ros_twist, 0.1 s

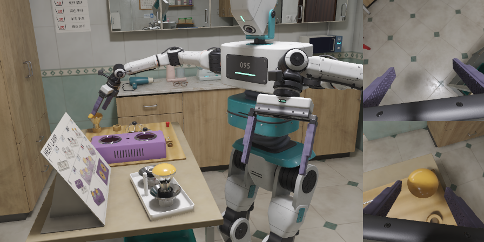R 381 -833 136, 31 -46 -83, -84 -55 -1, 96. L 490 403 269, 48 18 -86, 35 -94 0, 128. Base. Camera 1114 874 625, -57 -76 -30, -79 61 -4

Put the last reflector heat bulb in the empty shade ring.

right_twist: {linear: {x: 0.045, y: -0.056, z: -0.102}, angular: {x: 0.00, y: 0.00, z: 0.00}}
right_gripper: {position: 0.096}
left_twist: {linear: {x: 0.000, y: 0.000, z: 0.000}, angular: {x: 0.00, y: 0.00, z: 0.00}}
left_gripper: {position: 0.128}
cmd_vel: {linear: {x: 0.000, y: 0.000}, angular: {z: 0.00}}
